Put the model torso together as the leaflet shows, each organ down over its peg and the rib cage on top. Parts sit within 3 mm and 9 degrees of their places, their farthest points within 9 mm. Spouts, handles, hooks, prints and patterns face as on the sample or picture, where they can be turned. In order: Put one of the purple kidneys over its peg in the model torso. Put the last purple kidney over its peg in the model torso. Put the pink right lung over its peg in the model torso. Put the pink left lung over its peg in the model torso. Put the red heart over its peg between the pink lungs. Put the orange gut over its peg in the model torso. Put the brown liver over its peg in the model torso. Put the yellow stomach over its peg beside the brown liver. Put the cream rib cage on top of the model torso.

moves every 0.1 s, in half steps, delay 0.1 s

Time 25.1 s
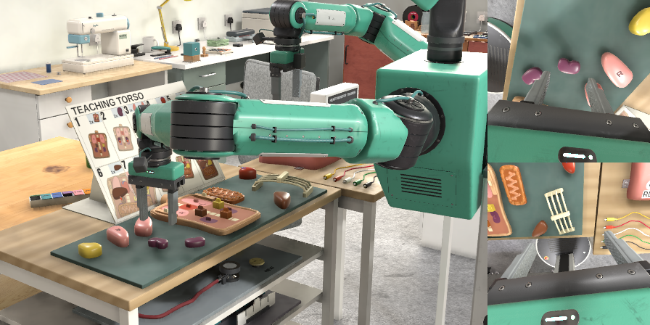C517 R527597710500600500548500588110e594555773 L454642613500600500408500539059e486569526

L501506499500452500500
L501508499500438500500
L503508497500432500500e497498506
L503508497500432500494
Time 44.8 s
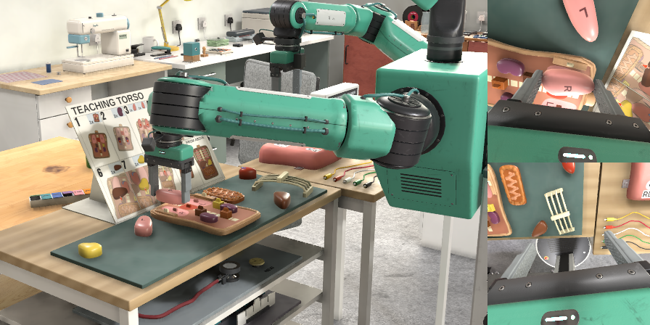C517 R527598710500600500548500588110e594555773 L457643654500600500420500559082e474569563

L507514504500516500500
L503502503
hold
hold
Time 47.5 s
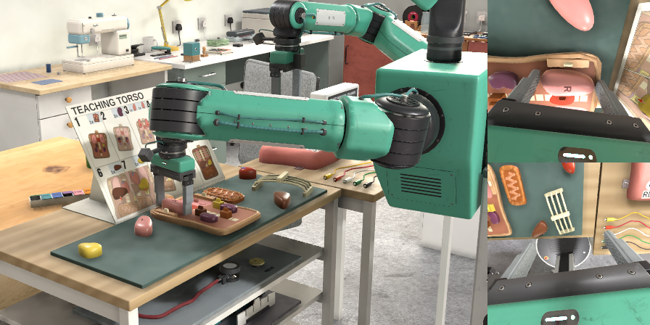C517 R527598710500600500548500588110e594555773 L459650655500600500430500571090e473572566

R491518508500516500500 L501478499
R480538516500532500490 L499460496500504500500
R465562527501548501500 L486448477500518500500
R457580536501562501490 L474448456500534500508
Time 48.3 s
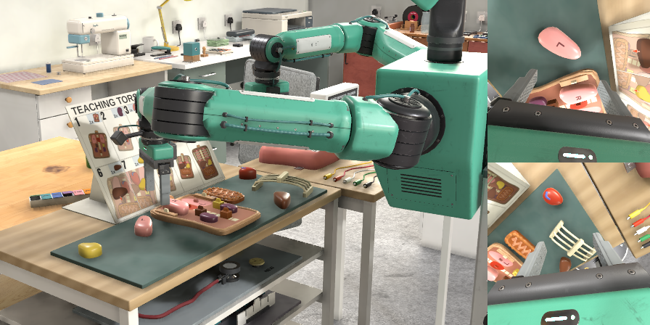C517 R514623722500600500592500539075e590564774 L449639641499600500463499593098e475569554

R454586536500564503500 L476532460500534500500
R461580532500556503500 L491530481499518501500
R473566523501542501500 L500518494
R484548515501526501500
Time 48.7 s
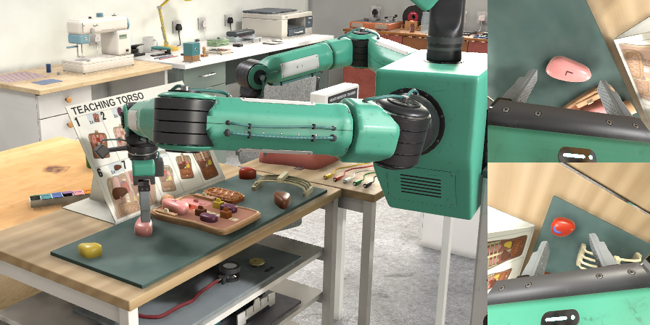C517 R504641730500600500600500494064e586572774 L444646634499600500484500599098e476572547

R494524506
hold
hold
hold
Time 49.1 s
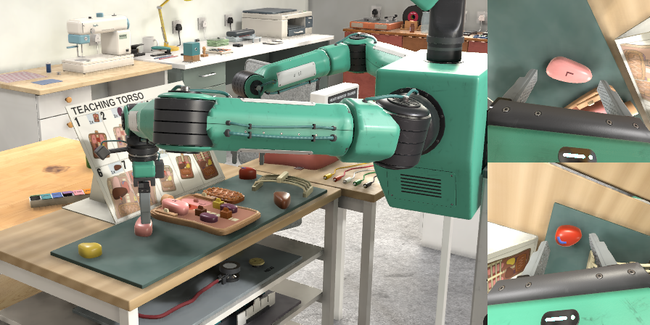C517 R503646731499600501599501487064e584576773 L444646634499600500484500599098e476572547

hold
hold
hold
R503496500
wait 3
L500512500
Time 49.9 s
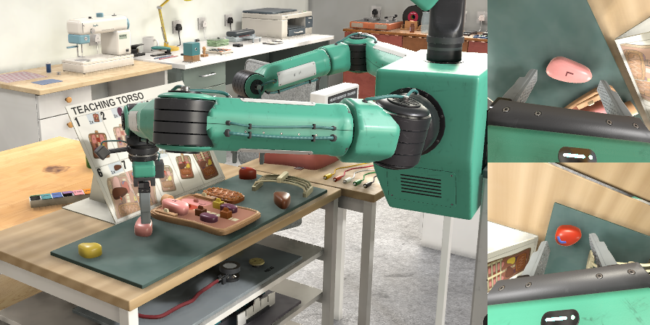C517 R503645731499600501599501487064e584575773 L444646634499600500484500599098e476572547

L500526500
L503532500
L503530500
L503520500
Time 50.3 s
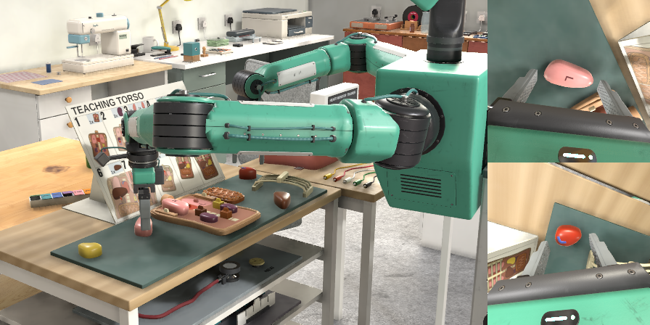C517 R503646731499600501599501487064e584575773 L444651634499600500484500599098e476574548

L501510499500500500481
hold
hold
hold
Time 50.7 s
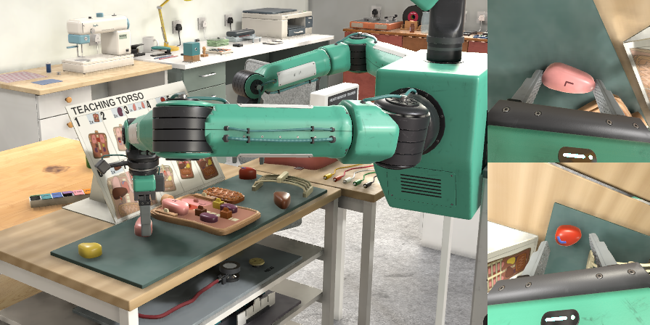C517 R503645731499600501599501487064e584575773 L444654634499600500484500599082e476576548

L501494501
L501478501500498500497
L504458504501496501500
L514440517501488501500
L526432536500476500500
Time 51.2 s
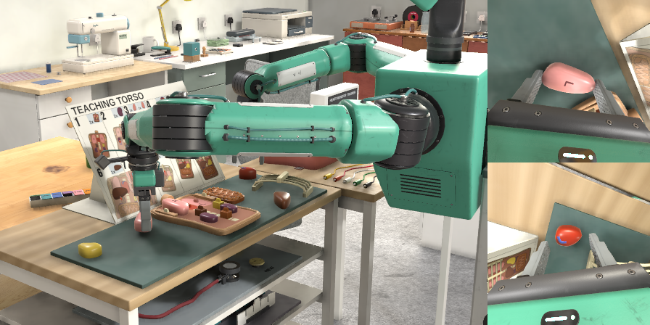C517 R503646731499600501599501487064e584575773 L444650634499600500483499598082e476574548

L541446558499462499500e492468546
L551468571500452500500
L555486578500446500500
L556494579500444500500
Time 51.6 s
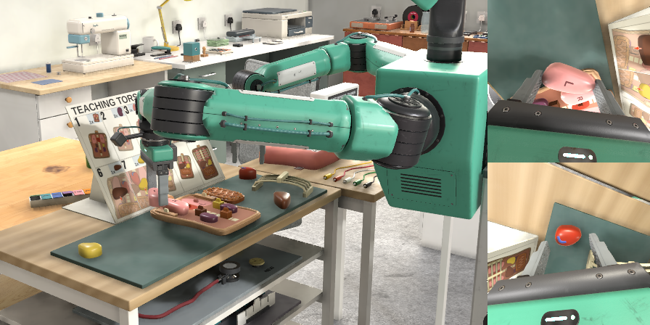C517 R503645731499600501599501487064e584575773 L452639645499600500458499591082e475568555

L557498581500444500500
L556502579500444500500e495488576
L552512572500448500500
L545522562501456501500
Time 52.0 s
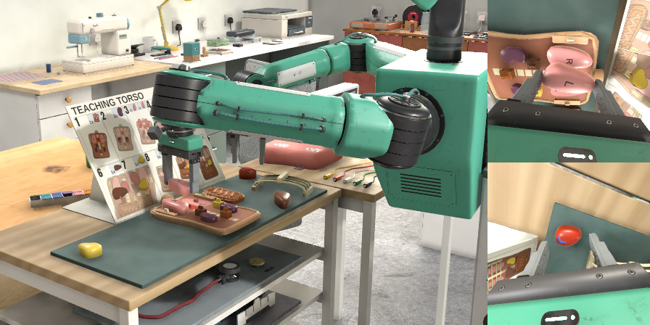C517 R503646731499600501599501487064e584575773 L464639662499600500425500566082e474566571

L530530540501472501500
L515530519501486499500
L506518506501494499500
hold
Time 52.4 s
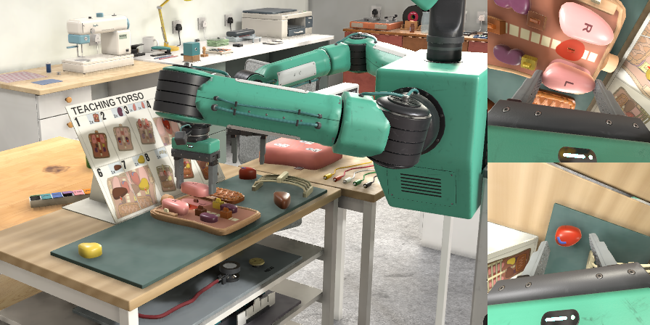C517 R503646731499600501599501487064e584575773 L471645672500600500412500547082e473568581

hold
hold
R500514497500502500500 L500502497
R500528497 L500508497
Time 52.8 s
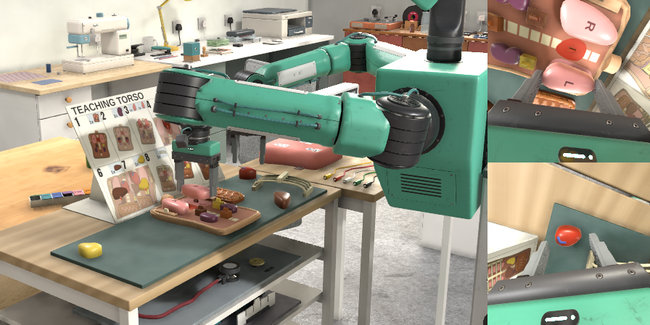C517 R503646731499600501599501487064e584575773 L471646672500600500411500546082e473568581

R500536497500502500500 L501510499
R501532499e490514496 L501510499500500500490
R501522499e494504497 L501510499500500500490
R500510497499500501481e494504497 L501510499501500501490
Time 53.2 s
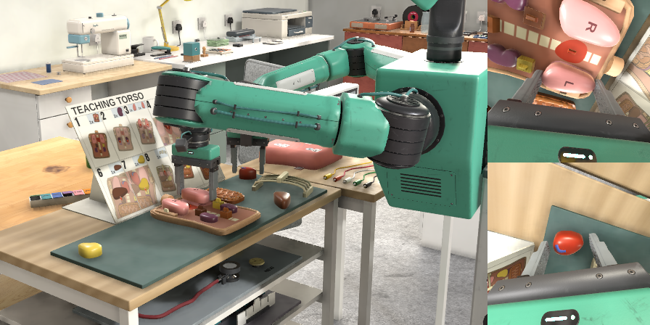C517 R503653731500600501599500486064e583578773 L471649672500600500411500546081e473570581

R501502499500500500500e494504497 L501512499
Re494502497 L503512497
L503510497
hold
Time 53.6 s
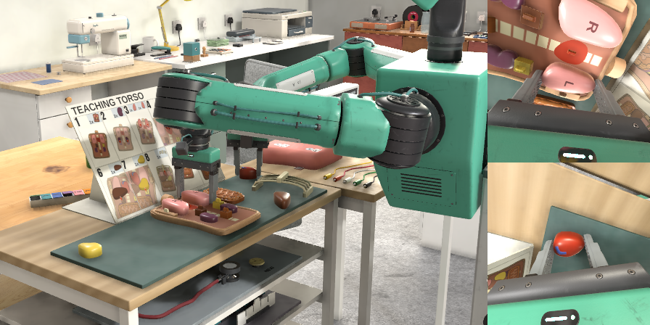C517 R503654731499600501599501485048e583578773 L471651672499600501411499546081e473570581

R501500499500500500496
L503508497499500501500
hold
hold
L503504497
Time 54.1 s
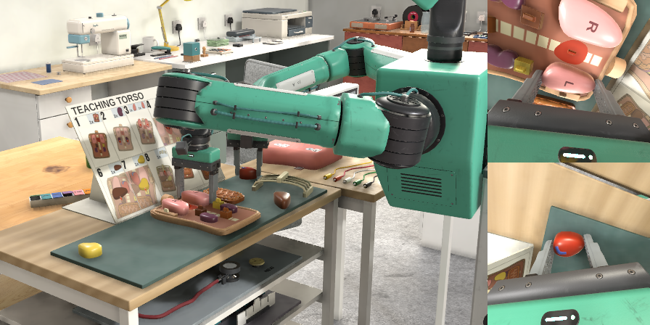C517 R503654731499600501599501485048e583578773 L471651672499600500411500546081e473570582

L503500497500500500510
L503498497500500500509
hold
hold
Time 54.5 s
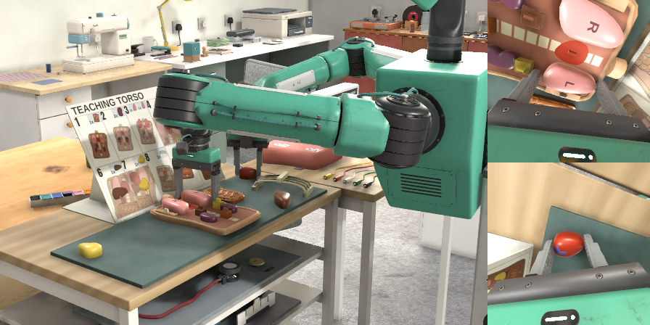C517 R503654731499600501599501485048e583578773 L471651672500600500411500546090e473571582

R501496499 L501494499
R500478497 L500474497
R497458491 L495452491500504500495
R488444470500502500500 L477450461500514500500
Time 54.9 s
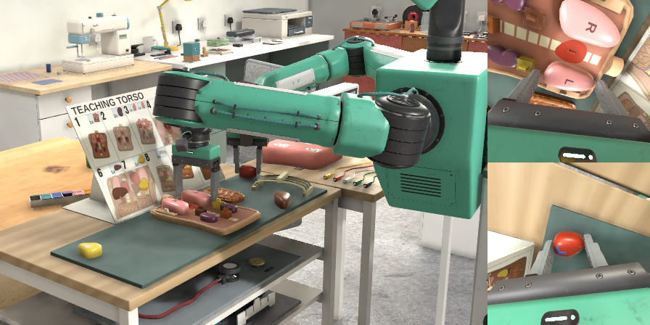C517 R502651731500600501599501485048e583578773 L471647672499600500411500546085e473569581

R476446446500506500500 L456464428500524500494
R462464423500508500500 L443482408500532500500e503500419
R457484411500508500500 L439494404500534500495e508500418
R458494407500508500500 L439500404500536500500
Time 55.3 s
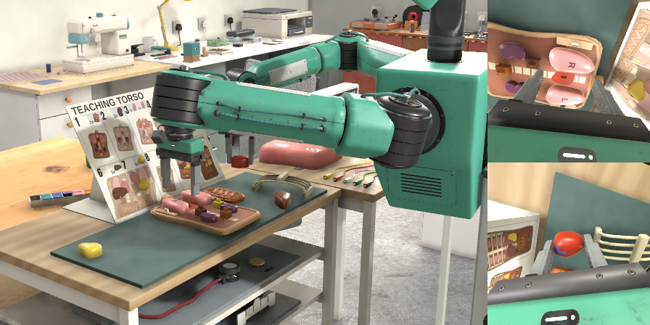C517 R496643718500600500598500481048e576573768 L461641657499600500422499563074e474567568

R458496407501510501500 L440500402500536500494
R457496408501510501500 L440498402500534500500
R457494408499508501500 L439498404500534500495
R457494408499508501500 L440498405499536501500e517508442
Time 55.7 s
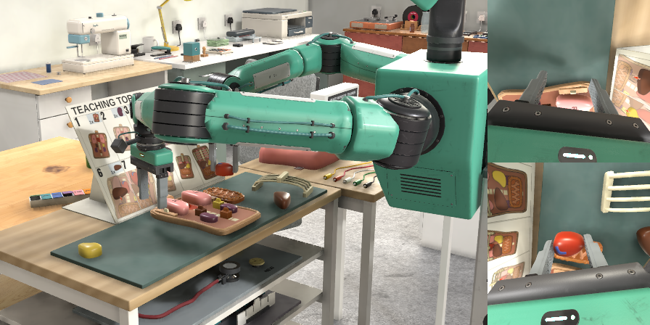C517 R486642699500600501597500474048e561573756 L447641636499600501441499581063e476569550

R457494408499510501500 L440498405499536501494e518506447
R457494408499510501500 L440498405500534500500e517510454
R458496410500508500500 L442500404499534499494
R458496413501508501500 L443500408499534501500
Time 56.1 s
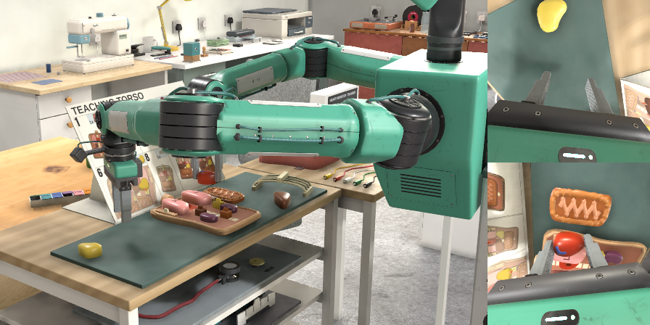C517 R475641679500600500595500468048e548574740 L433641616500600501463499593052e480571537

R464500418500508503500 L446506414499532501500
R475510441499506501500 L463520438499524501500
R485518467 L482530470499514501500
R495514489 L495520491
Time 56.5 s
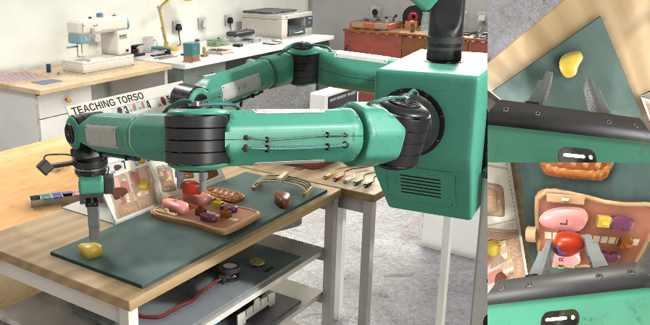C517 R468643664500600501593500463048e539576724 L422645600499600501483499599051e483574530

hold
hold
hold
L503498500
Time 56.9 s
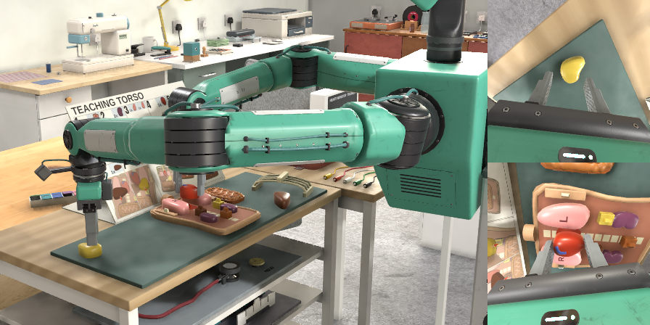C517 R467644663500600500593501463048e538577722 L422646599499600500484500599051e483575529

hold
L503498503
hold
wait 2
R501504499
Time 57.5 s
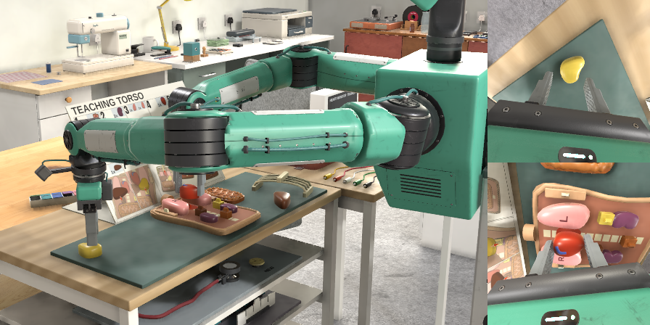C517 R467644663500600500593500463048e538577722 L422647600499600500484500599051e483575529

R499512499500498500500
R500518500
R503516500
R503514500
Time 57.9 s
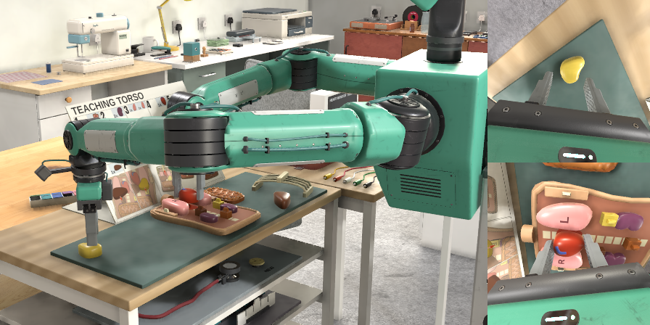C517 R467647663500600501593500464048e538578721 L422647600499600500484500599051e483575530

R503510500501500501490
R503510500e497500491
R503510500 Le498498504
R503510500
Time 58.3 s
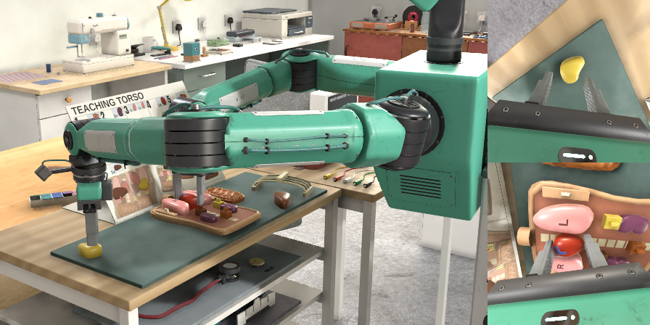C517 R467650662499600501593501464047e537579721 L422647600499600500484500599051e483576529

R504512502
hold
hold
R503504500
R503500500501500499510
